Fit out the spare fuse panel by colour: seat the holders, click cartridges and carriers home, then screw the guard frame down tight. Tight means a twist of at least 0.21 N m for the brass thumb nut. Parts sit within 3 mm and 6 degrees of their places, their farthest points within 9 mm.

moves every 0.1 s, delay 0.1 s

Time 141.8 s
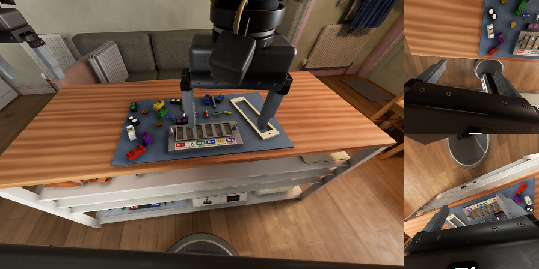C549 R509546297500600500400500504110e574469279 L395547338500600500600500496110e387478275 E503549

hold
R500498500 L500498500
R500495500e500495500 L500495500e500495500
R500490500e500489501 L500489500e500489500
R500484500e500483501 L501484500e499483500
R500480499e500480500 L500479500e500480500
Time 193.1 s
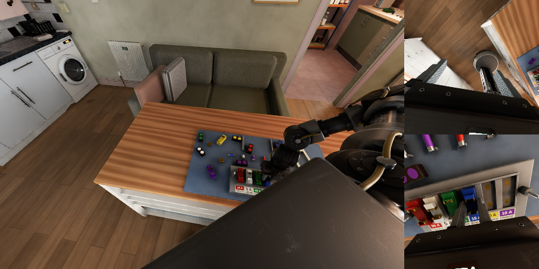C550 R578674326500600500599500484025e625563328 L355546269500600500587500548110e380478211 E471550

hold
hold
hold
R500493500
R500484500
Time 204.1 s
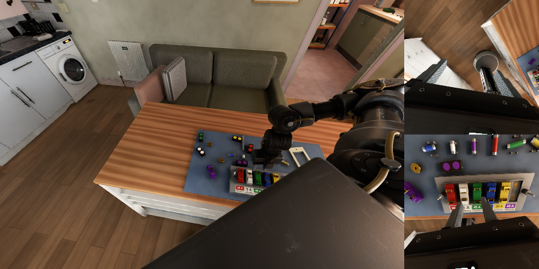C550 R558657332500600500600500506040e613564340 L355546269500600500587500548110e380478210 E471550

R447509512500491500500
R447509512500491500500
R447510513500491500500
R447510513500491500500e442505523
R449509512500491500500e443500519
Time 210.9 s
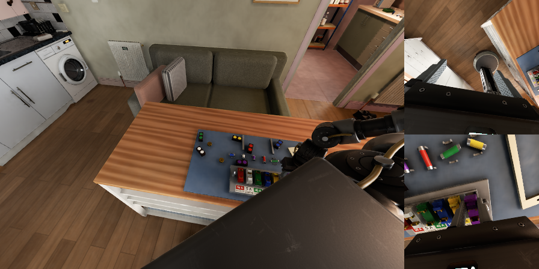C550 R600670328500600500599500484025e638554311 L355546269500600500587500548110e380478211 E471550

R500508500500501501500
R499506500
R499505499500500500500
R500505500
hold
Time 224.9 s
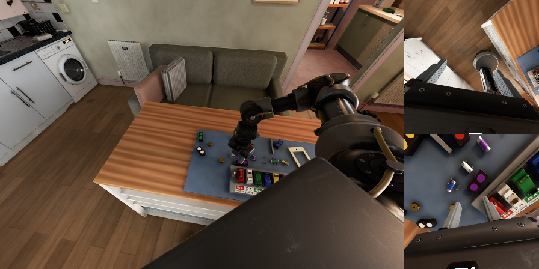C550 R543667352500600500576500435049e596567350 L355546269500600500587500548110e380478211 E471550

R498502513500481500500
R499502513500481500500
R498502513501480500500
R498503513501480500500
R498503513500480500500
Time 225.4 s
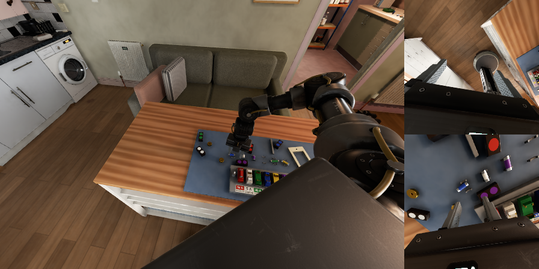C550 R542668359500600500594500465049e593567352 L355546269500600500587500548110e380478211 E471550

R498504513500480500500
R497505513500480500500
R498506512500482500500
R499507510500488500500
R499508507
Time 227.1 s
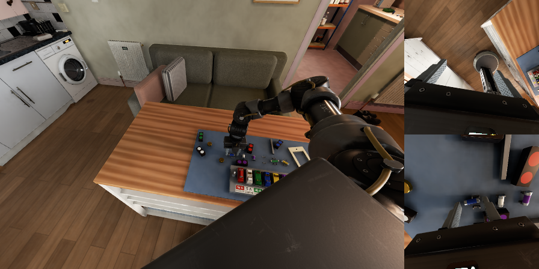C550 R541680366500600500600500496049e587572353 L355546269500600500587500548110e380478211 E471550

R500502500
hold
R500500500500500500460
R500500500500500500460
R500500500500500500460
R500500500500500500460
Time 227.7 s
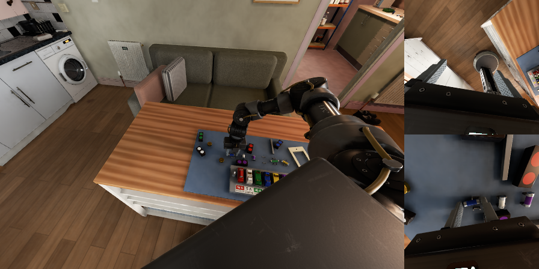C550 R541681366501600500600499496035e587573353 L355546269500600500587500548110e380478211 E471550

R497499500500500501490
R497499500500500501490
R497499500501500501490
hold
hold
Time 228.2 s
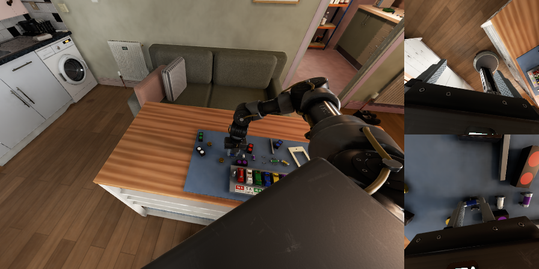C550 R541681366501600500600499496034e587573353 L355546269500600500587500548110e380478211 E471550

hold
hold
R497489500
R498478498
R502472495500498500500
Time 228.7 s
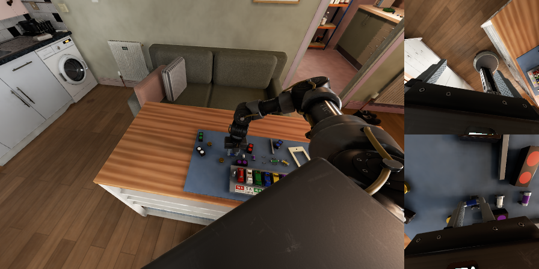C550 R541676365500600501600500496034e589570353 L355546269500600500587500548110e380478211 E471550

R509473490499495500500
R513479487499490500500
R515486485500484500500
R516492483500481500500
R516495483500480500500
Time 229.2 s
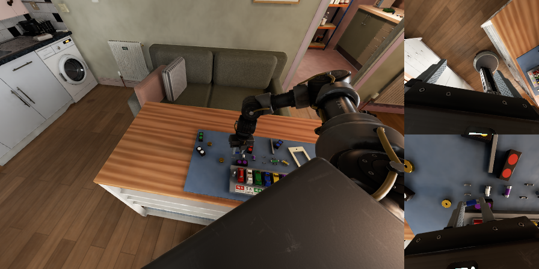C550 R547667359500600500599500517034e598565350 L355546269500600500587500548110e380478211 E471550

R516496483500480500500
R516497482500480500500
R516497482500480500500
R517497482499481500500
R517496482499481500500e514494490
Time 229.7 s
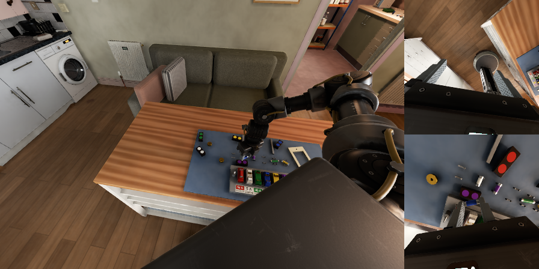C550 R556665350500600500587500550034e607563344 L355546269500600500587500548110e380478211 E471550

R516497483500481500500
R516497483500480500500
R517497482500480499500
R517496482500480500500
R517497482500480500500
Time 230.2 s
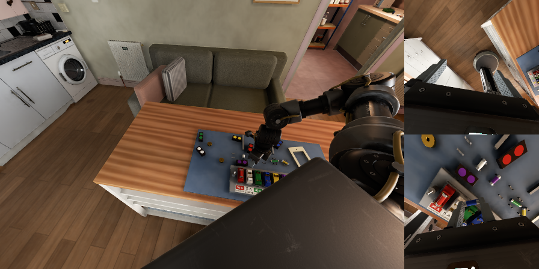C550 R563664342500600500567500575034e614561340 L355546269500600500587500548110e380478211 E471550

R517497482500481500500
R516497483500481500500
R516497482500480500500
R516497482500480500500
R516499482500481500500
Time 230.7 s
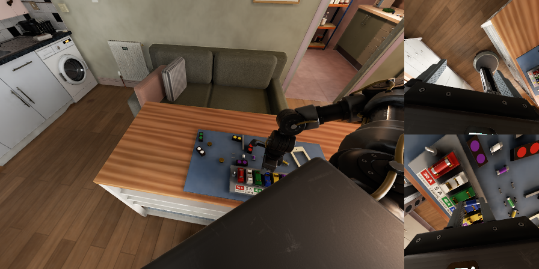C550 R572662333500600500536500593034e623560331 L355546269500600500587500548110e380478211 E471550

R515501483500482500500
R512504488500488500500
R508506492
hold
R501502499
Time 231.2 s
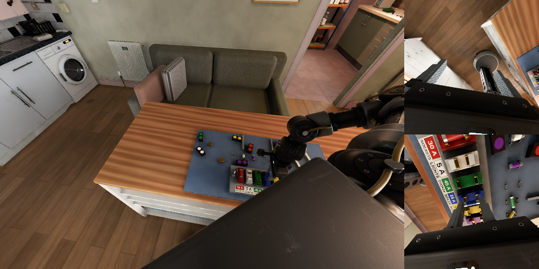C550 R578664326500600500516500599034e629559324 L355546269500600500587500548110e380478211 E471550

hold
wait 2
R500505500
R499509500
R499510500
R499508501
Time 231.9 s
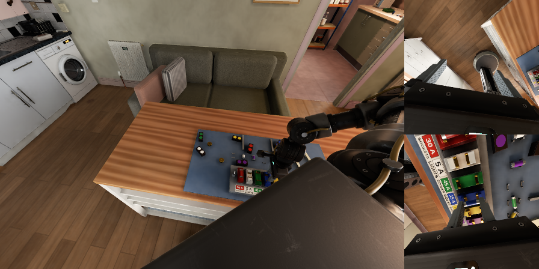C550 R578666326500600500516500599034e628560325 L355546269500600500587500548110e380478211 E471550

R500507500
R500506500500499500500
R500506500
R500508500
R500509500
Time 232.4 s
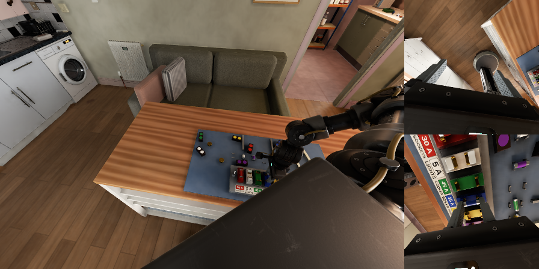C550 R578669327500600500516500599034e627561326 L355546269500600500587500548110e380478211 E471550

R500509500
hold
R500507500500500500500
hold
hold
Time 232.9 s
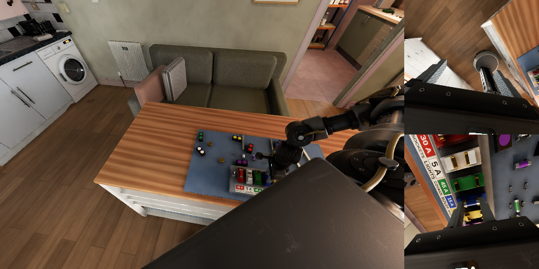C550 R578670327500600500516500599034e627561327 L355546269500600500587500548110e381478212 E471550

hold
R500504500
R500502500500500500510
R500501500500500500507
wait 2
R500500500
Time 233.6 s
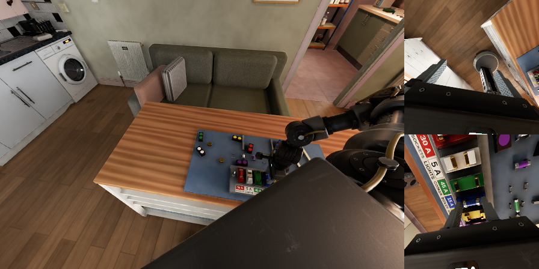C550 R578669326500600500516500599042e627561326 L355546269500600500587500548110e380478211 E471550

R500493501
R499486504
R496486518
R494492533500500500505
R493500543e487498517
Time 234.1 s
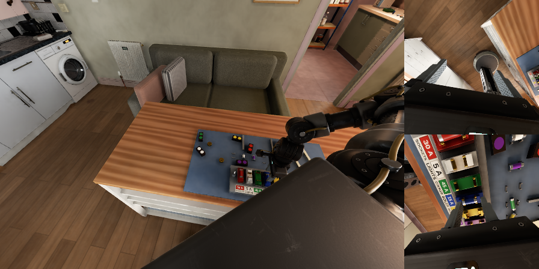C550 R577665331500600500516500599041e627560327 L355545269500600500587500548110e380478211 E471550

R492505547e482499521
R492507548
R493507543
R494508535
R495509526
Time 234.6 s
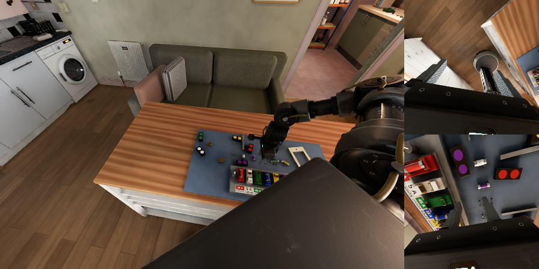C550 R574668352500600499516500599046e619560335 L355546269500600500587500548110e380478211 E471550

R497509515
R499507508
R500504502
R500502500
hold
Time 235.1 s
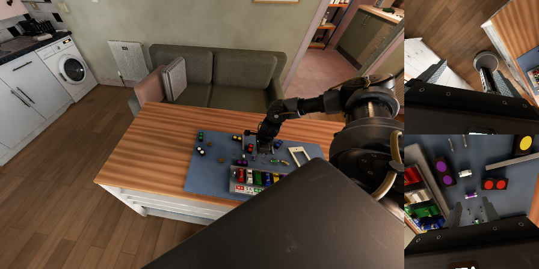C550 R572671360500600500516500599046e614562339 L355546269500600500587500548110e380478211 E471550

hold
hold
R501506500
R501513500
R501517500
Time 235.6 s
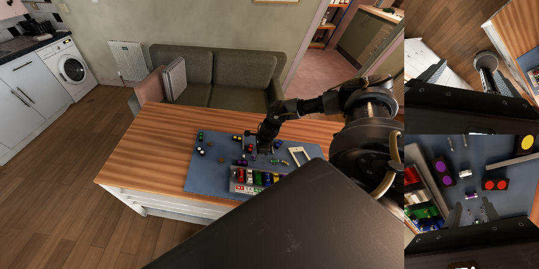C550 R572674360500600500516500599046e614564340 L355546269500600500587500548110e380478211 E471550

R500516500
R500512500
R500507500
R500503500
hold
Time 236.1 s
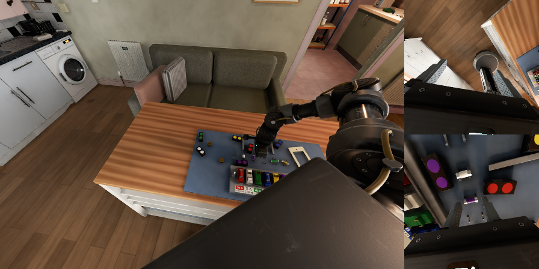C550 R572679360500600500516500599046e612566340 L355546269500600500587500548110e380478211 E471550

hold
R500500500500500500460
R500500500500500500460
R500500500500500500460
R500500499500500500466
hold
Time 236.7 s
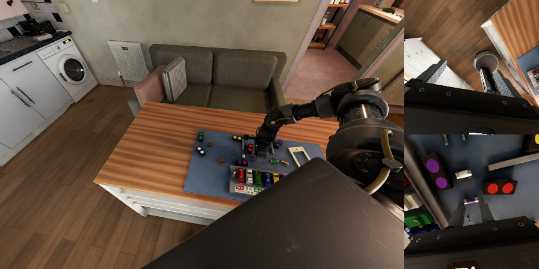C550 R572679360500600500516500599031e612566340 L355546269500600500587500548110e380478211 E471550

hold
hold
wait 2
R500490500
R501480498
R507470490
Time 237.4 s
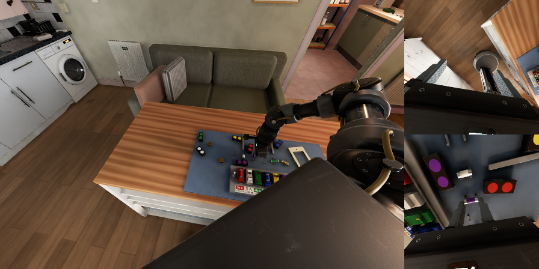C550 R572677359500600500516500599030e612566340 L355546269500600500587500548110e380478211 E471550

R515467480
R524474469
R530484461
R533491456
R533493456
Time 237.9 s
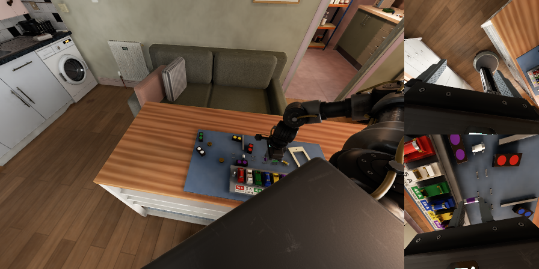C550 R583665346500600500516500599030e626559328 L355546269500600500587500548110e380478211 E471550

R531494458
R529494461e524491455
R525496466
R519500473
R513504482
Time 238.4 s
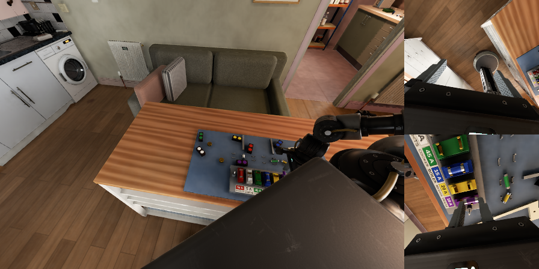C550 R598662325500600500516500599030e641553304 L355546269500600500587500548110e380478211 E471550

R507507491
hold
hold
R500500500
hold
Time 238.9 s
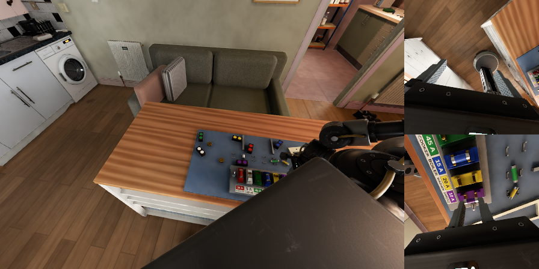C550 R600664323500600500516500599030e642553302 L355546269500600500587500548110e380478211 E471550

hold
hold
hold
R500505500
R500509500
R500510500
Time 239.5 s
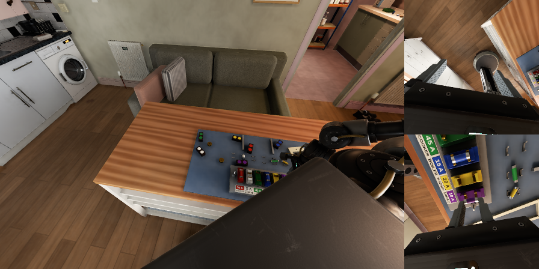C550 R600665323500600500516500599030e641553304 L355546269500600500587500548110e380478211 E471550

R500508500
R500507499
R500506500
R500506500
R500508500
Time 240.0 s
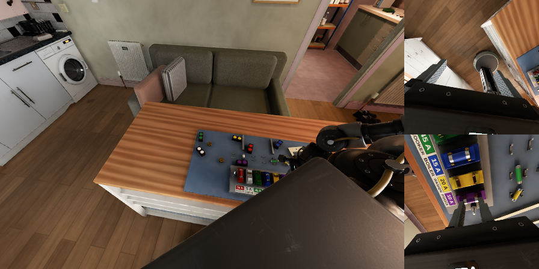C550 R600669323500600500516500599030e640554306 L355546269500600500587500548110e380478211 E471550

R500509500
R500509500
hold
hold
R500504500
R500501500500500500510
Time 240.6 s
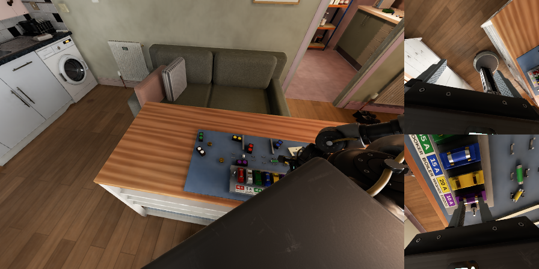C550 R601670323500600500516500599031e640554307 L355546269500600500587500548110e381478211 E471550

R500501500500500500507
hold
hold
R500500499
R500493500
